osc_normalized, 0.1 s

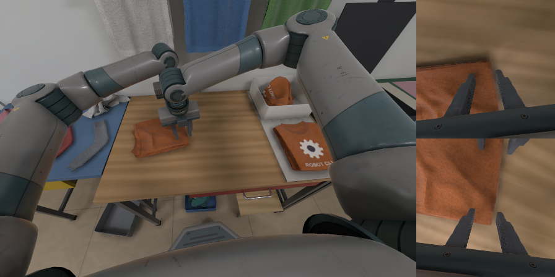R 533 25 59, 17 3 -98, 16 -99 0, 44. L 669 47 58, 7 1 -100, 17 -99 0, 43. Base. Camera 130 -12 535, 60 -10 -79, -17 -99 0

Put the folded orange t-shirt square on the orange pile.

[-0.001, -0.004, -0.006, 0.000, 0.000, 0.000, 0.31, 0.000, -0.003, -0.007, 0.000, 0.000, 0.000, 0.33, 0.000, 0.000, 0.000]
